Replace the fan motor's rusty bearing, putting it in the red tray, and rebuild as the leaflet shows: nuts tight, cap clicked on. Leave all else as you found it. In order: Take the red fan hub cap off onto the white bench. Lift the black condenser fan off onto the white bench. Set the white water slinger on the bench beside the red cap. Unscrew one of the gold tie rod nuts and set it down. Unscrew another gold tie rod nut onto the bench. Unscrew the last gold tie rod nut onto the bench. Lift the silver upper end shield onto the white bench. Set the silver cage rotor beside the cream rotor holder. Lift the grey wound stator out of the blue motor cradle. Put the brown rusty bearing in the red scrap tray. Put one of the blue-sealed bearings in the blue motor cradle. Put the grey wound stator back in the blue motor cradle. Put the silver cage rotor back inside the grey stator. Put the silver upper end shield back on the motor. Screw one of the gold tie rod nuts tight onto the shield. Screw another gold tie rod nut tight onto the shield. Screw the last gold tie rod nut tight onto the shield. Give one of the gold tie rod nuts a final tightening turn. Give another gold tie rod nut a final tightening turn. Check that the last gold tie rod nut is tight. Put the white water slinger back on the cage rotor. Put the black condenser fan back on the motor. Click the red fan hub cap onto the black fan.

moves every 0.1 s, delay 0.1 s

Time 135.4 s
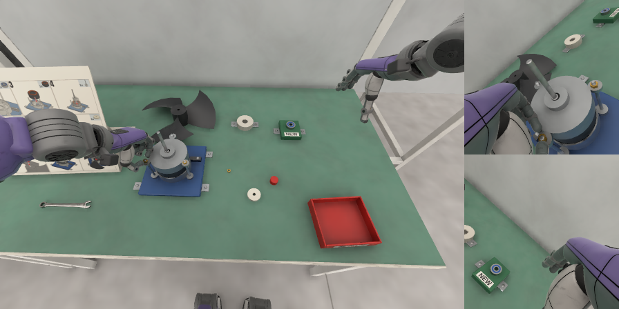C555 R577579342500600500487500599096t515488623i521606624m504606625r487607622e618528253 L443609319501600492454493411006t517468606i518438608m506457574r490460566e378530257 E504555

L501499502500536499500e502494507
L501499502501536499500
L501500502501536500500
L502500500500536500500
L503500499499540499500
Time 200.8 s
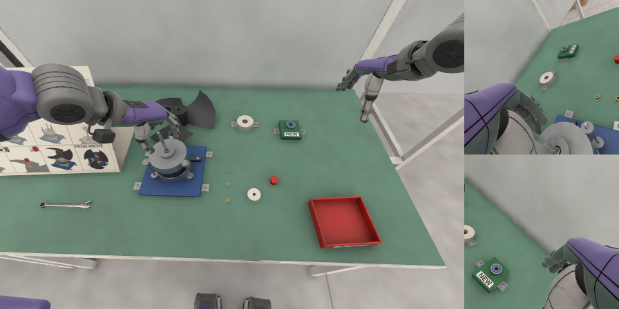C555 R577579342500600500487500599096t515488623i521606624m504606625r487607622e618528253 L457600326500600499432500426052t515487624i524420625m506420625r490460566e383523269 E504555

L500514500
L500509500
L500507500
L499505500
hold
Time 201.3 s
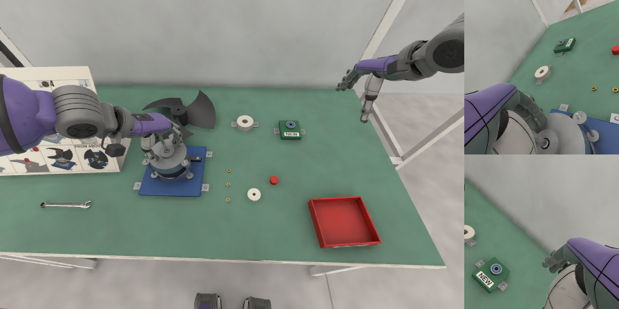C555 R577579342500600500487500599096t515488623i521606624m504606625r487607622e618528253 L457605326500600500432500426052t515487624i524420625m506420625r490460566e384525270 E504555

hold
hold
Lt500496500i500504500m500503500
Lt500490500i500510500m500509500
Lt500488500i500512500m500511500
Lt500489500i500507500m500511500
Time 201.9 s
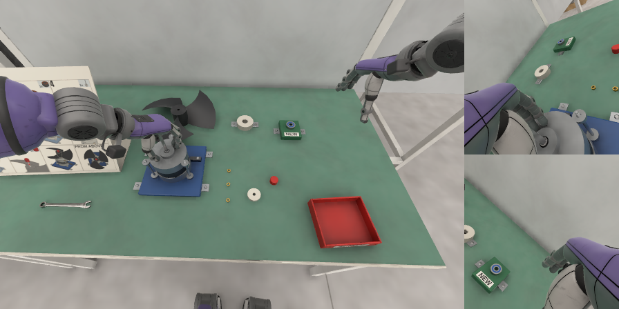C555 R577579342500600500487500599096t515488623i521606624m504606625r487607622e618528253 L457605326500600500432500426039t515481624i524427626m506426625r490460566e384526270 E504555

Lt500497499i500501499m500501499r500500499
Lt501488497i499505498m500503498r500500497
Lt502480495i499509498m500507497
Lt502480494i499510498m500509497r500500497
Lt502478494i498513497m500511497r500500497
Lt501478494i498514497m500512497r500500497
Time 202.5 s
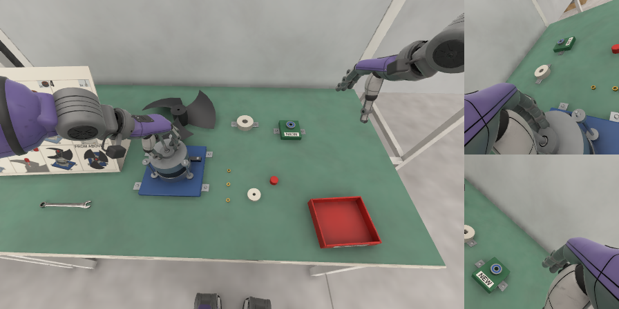C555 R577579342500600500487500599096t515488623i521606624m504606625r487607622e618528253 L457605326500600500432500426031t516475624i524430625m506429625r490460562e384526270 E504555

Lt501477494r500500497
Lt502476493m500512496r500499497
Lr500499497
L500499500t502474492
L500495500r500499498
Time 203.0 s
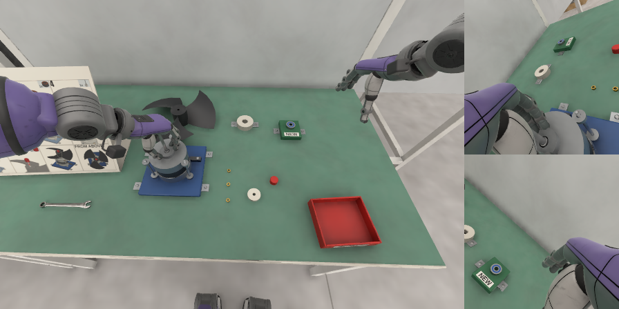C555 R577579342500600500487500599096t515488623i521606624m504606625r487607622e618528253 L457605326500600500432500426030t515476624i524431625m506430625r490459557e384526270 E504555

L500492500
L500491500
L501489501
L501485501
L500480500
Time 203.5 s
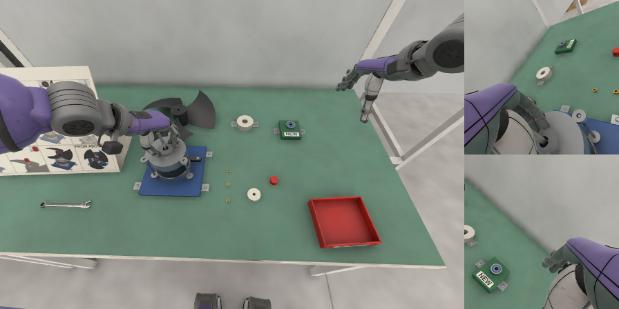C555 R577579342500600500487500599096t515488623i521606624m504606625r487607622e618528253 L457601326500600500432500426030t515476624i524431625m506430625r490458556e383524269 E504555

L500474499
L500468500
L500466500
L500465500e498488494
L500466500
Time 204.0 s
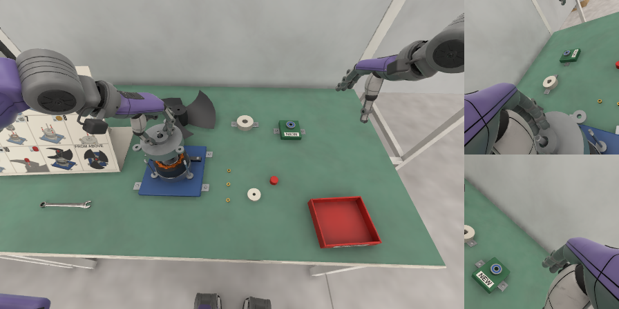C555 R577579342500600500487500599096t515488623i521606624m504606625r487607622e618528253 L457586326501600500432500426030t515476624i524431625m506430625r490458556e381520265 E504555

L501469500
L500475500
L500484500
L500492501
hold
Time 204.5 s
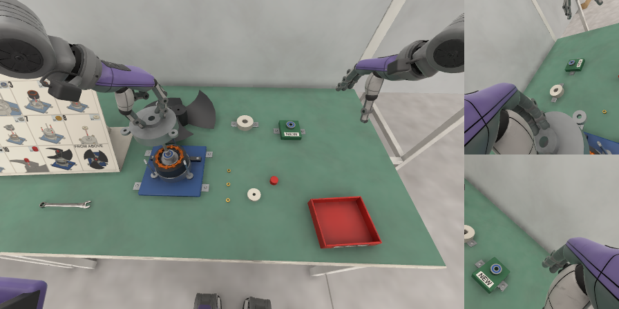C555 R577579342500600500487500599096t515488623i521606624m504606625r487607622e619528253 L457573326501600500432500426030t515476624i524431625m506430625r490458556e381517264 E504555

hold
hold
L508499501
L517499503
L529500507500499501500
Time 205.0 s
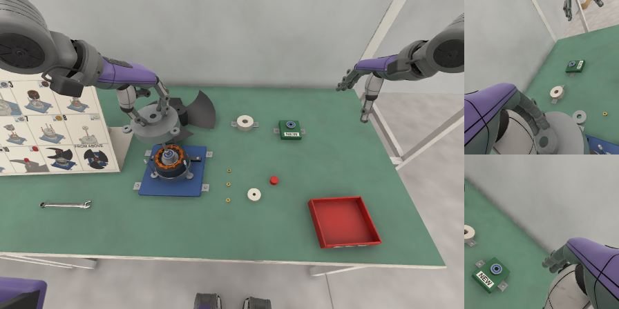C555 R577579342500600500487500599096t515488623i521606624m504606625r487607622e619528253 L460573326500600500432500426030t515476624i524431625m506430625r490458556e382516267 E504555

L538500510
L547499512500498500500e532484542
L553499512500498499500e539484544
L555499513501498499500e543486542
L556500513501498500500
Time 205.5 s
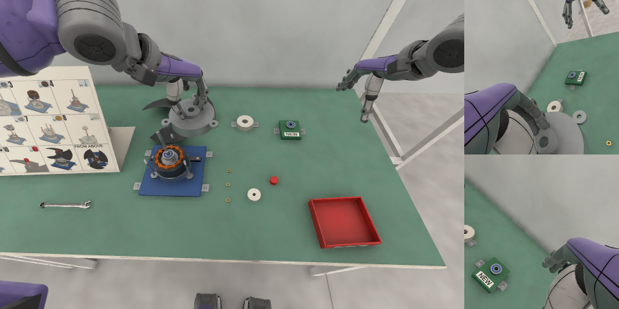C555 R577579342500600500487500599096t515488623i521606624m504606625r487607622e618528253 L488573333500600500435499424030t515476624i524431625m506430625r490458556e400508287 E504555

L554500513500498500500
L554501513500498499500
L555507513501498499500e551501528
L551516512501498500500e551506524
L543529510501498500500e545516520
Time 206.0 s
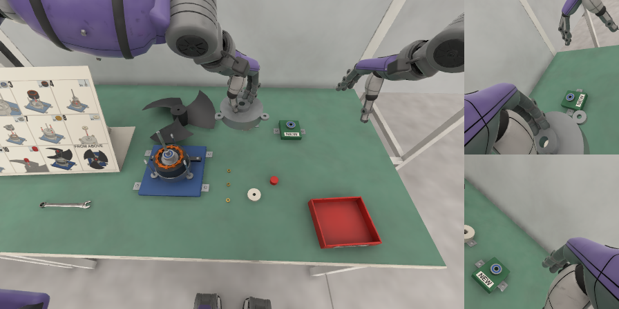C555 R577579342500600500487500599096t515488623i521606624m504606625r487607622e618528253 L513576338500600499437499422030t515476624i524431625m506430625r490458556e426508303 E504555

L532540509e536527516
L520550506e525533511
L509554503e515535507
L502557501e510537504
L499555500e507537502
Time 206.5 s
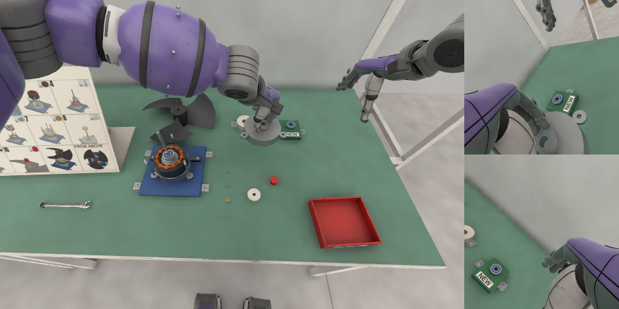C555 R577579342500600500487500599096t515488623i521606624m504606625r487607622e619528253 L523601340500600500438499421030t515476624i524431625m506430625r490458556e439524308 E504555

L498547500e505532499
L498538500500499500500e504526498
L498526500e503518498
L499516500e502512499
L499511500e501508499
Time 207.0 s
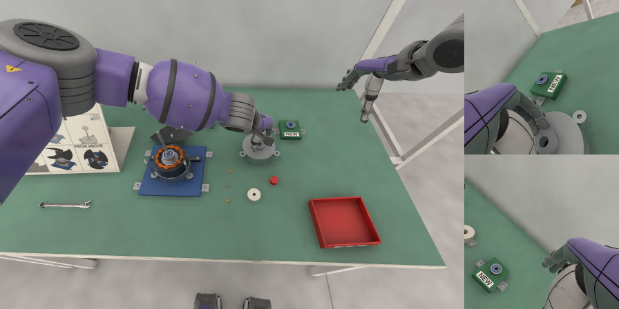C555 R577579342500600500487500599096t515488623i521606624m504606625r487607622e618528253 L523619340500600500439499421030t515476624i524431625m506430625r490458556e442536308 E504555

L500508500
L500504500
L500501500
hold
hold
Lt502487497i499507499m500506498
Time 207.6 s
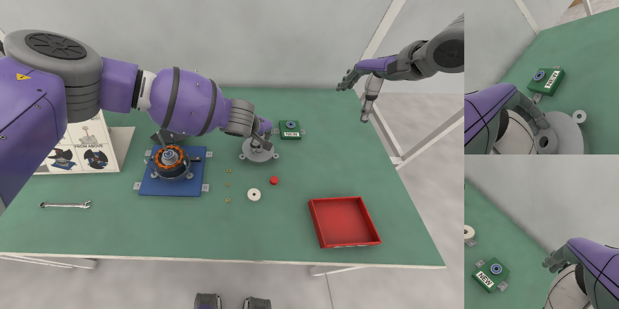C555 R577579342500600500487500599096t515488623i521606624m504606625r487607622e618528253 L523621340500600500439500421030t515476624i524431625m506430625r490458556e442538307 E504555

Lt499500500i500501500m500501500
L500500500t500501500i500499500m500499500
Lt500501500i500498500m500498500
Lt500501500i500498500m500498500
Lt500502500i500497500m500497500
Lt500502500m500498500
Lm500499500
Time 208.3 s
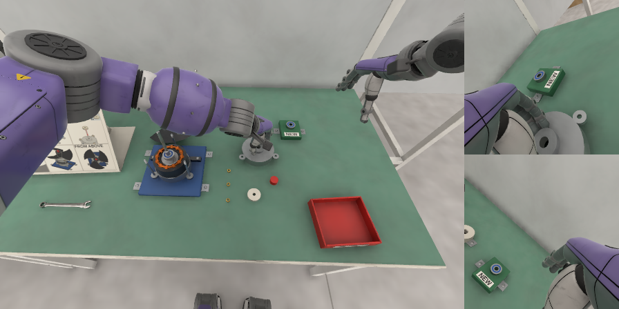C555 R577579342500600500487500599096t515488623i521606624m504606625r487607622e618528253 L523621340500600500439500421039t515480624i524427626m506426625r490458556e442538307 E504555

Lr500501505
Lr500502506
L500498500r500502506
L500494500r500501505
L500489500r500500504
L500485500
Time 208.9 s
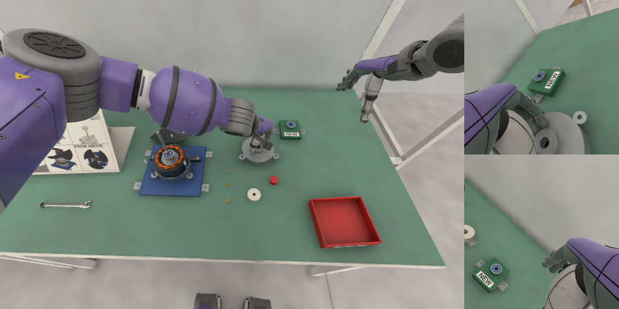C555 R577579342500600500487500599096t515488623i521606624m504606625r487607622e618528253 L523619340500600500439500421040t515481625i524426626m506426625r490460565e442536307 E504555

L500486500
L500488500
L500492500
hold
hold
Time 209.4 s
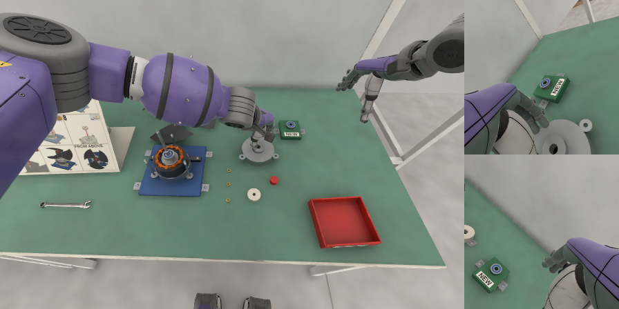C555 R577579342500600500487500599096t515488623i521606624m504606625r487607622e618528253 L523614340500600500439500421040t515481625i524426626m506426625r490460566e441533308 E504555

hold
Lt500501500i499498500
Lt500507501i498490501m499508497
Lt500518501i496479501m499522480
Lt500526499i493476499m500528461
Lt500523498i494480497m500519457
Li495489497m501507473
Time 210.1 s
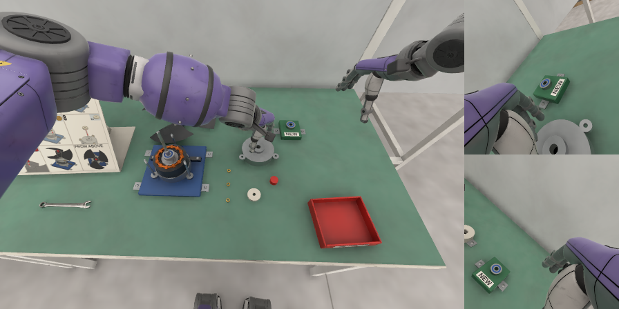C555 R577579342500600500487500599096t515488623i521606624m504606625r487607622e618528253 L523614340500600500439500421060t515503625i518402626m505454593r490460566e441533308 E504555

hold
Lm500500497
hold
L500495500t500491501i500505501m500500499
L500488500t500485501i500511502e498489501
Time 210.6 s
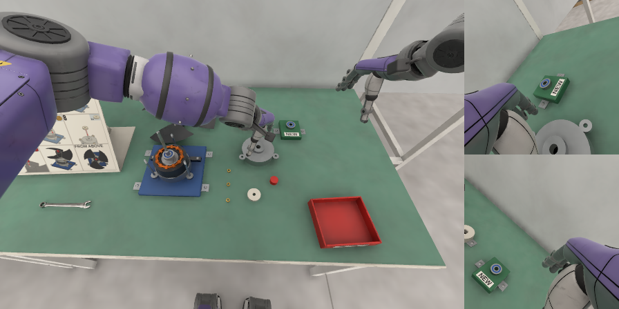C555 R577579342500600500487500599096t515488623i521606624m504606625r487607622e618528253 L523613340500600500439500421063t515506624i515398625m506457575r490460566e441533308 E504555

L500476501t500486498i500512501e497481501
L499465501t500489492i500513495e495475500
L498455500t501488485i500512489e491469498
L494449499t501490485i501512483e487466496
L482450497500500500500t501490490i501510488e476467492
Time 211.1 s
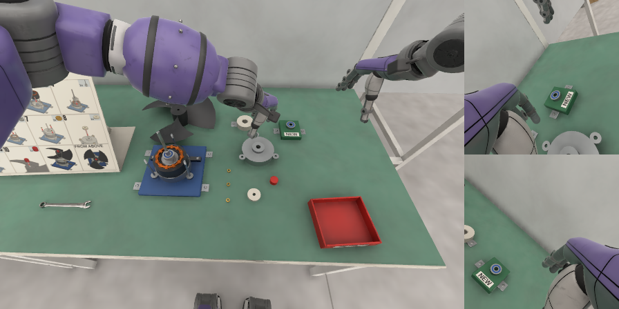C555 R577579342500600500487500599096t515488623i521606624m504606625r487607622e618528253 L522594340500600500439500421033t516486610i515419614m506457574r490460566e437519307 E504555

L466462494501500499500t501490496i502510494e463474487
L453476492t501493499i502510499
L446490490501500499500t501494500i501505500
L444497490t500495500i500505500
L443501490501500499500t499501499i500503498m500500499e450501468
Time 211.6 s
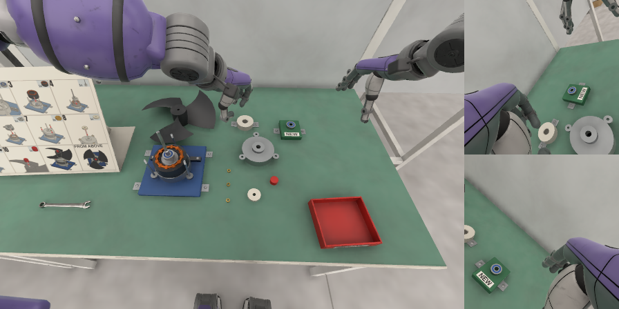C555 R577579342500600500487500599096t515488623i521606624m504606625r487607622e619528253 L498582336502600503439503421015t517474607i517432608m506457574r490460566e412513297 E504555

L442501490t500503500i500502500m501500500
L443500490501500499500t501499500m500499500
L443501490
L443500491501500499500t500499499i500502499
L447501491t500494498i501508497m500500498r500500498
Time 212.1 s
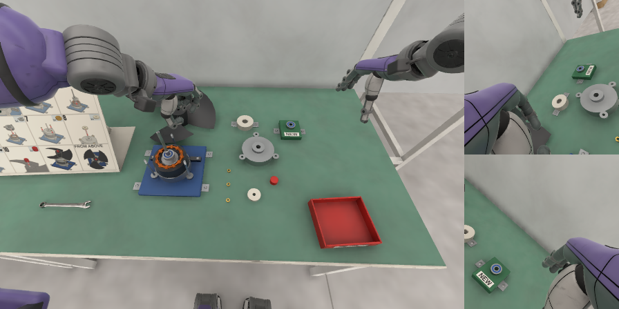C555 R577579342500600500487500599096t515488623i521606624m504606625r487607622e619528253 L466582332504600505439507421013t517474606i517435607m506456574r490460566e388516276 E504555

L453501492501500500500t500499500i500501500m500501500r500500501
L463501493t500495499i500503499m500501499r500500499
L475501496500500500500t500501501i499496501m500500502r500500501
L486501498500500500500m500500501
L494501500
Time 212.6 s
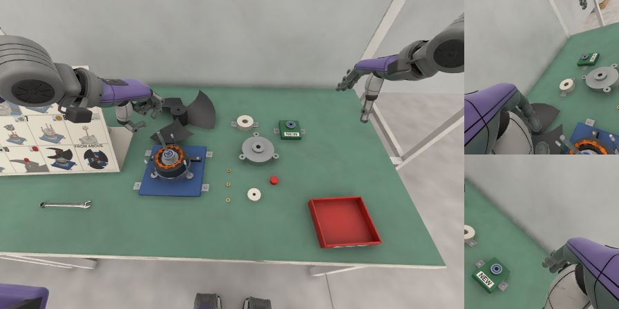C555 R577579342500600500487500599096t515488623i521606624m504606625r487607622e619528253 L451583330505600506439508421010t517471606i518435607m506457574r490460566e379521260 E504555

hold
L500500500500500500500
hold
hold
L507503497
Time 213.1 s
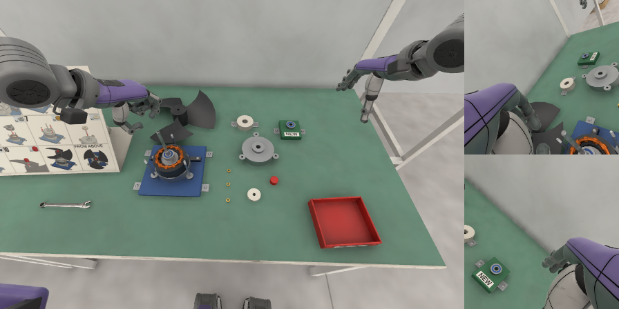C555 R577579342500600500487500599096t515488623i521606624m504606625r487607622e619528253 L451583330505600506439508421011t517472606i517434607m506457574r490460566e378521259 E504555

L513507494
L514511494
L512513495
L507514496
L503513498
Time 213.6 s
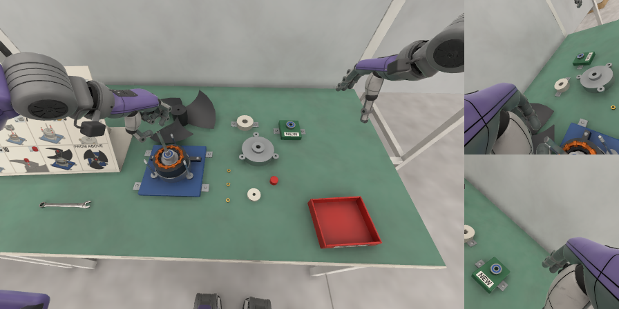C555 R577579342500600500487500599096t515488623i521606624m504606625r487607622e618528253 L457589327505600506439508421011t517472606i517434607m506457574r490460566e380522263 E504555

L501513499
L500512500
hold
hold
L500500500
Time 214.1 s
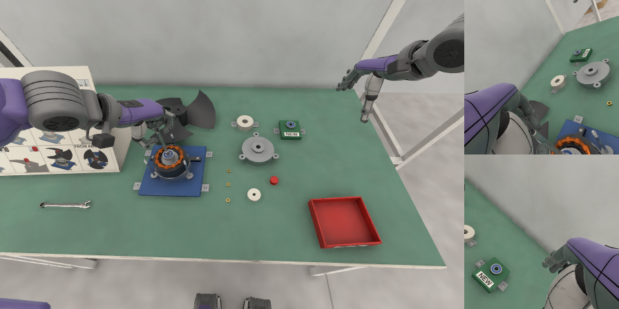C555 R577579342500600500487500599096t515488623i521606624m504606625r487607622e619528253 L457593327505600506439508421011t517472606i517434607m506457574r490460566e381523264 E504555

hold
Lt500497500i500502500
Lt500495500i500504500
Li500504500
Li500505500
Li500505500
Lt500499500i500505500
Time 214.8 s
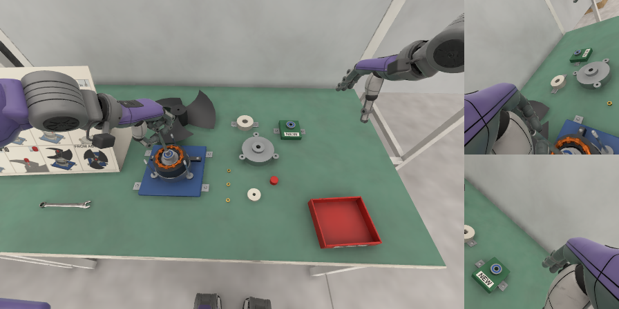C555 R577579342500600500487500599096t515488623i521606624m504606625r487607622e619528253 L457593327505600506439508421004t517467606i518439608m506457574r490460566e381523264 E504555

Lt500498500i500505500
Lt500497500i500505500
Lt500497500i500505500
Lt500501500i500501500
Lt501495497i501506496m500500499r500500499
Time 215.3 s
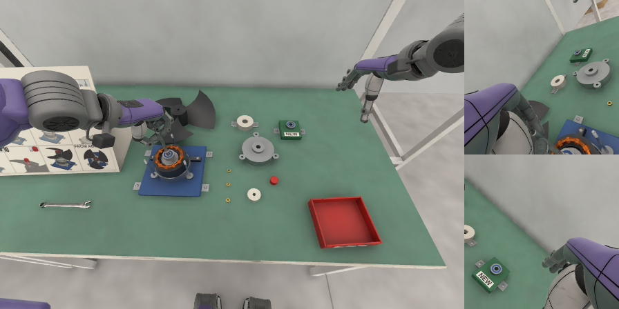C555 R577579342500600500487500599096t515488623i521606624m504606625r487607622e618528253 L457593327505600506439508421000t518464606i519446608m506457573r490460565e381523264 E504555

Lt502488492i503512491m500500497r500500497
Lt503483489i504516488m500500497
Lt502484490i503515489m500500497r500500497
Lt502482490i504517489m500500497r500500497
Lm500500497r500500497
Lm500500497r500500497
hold
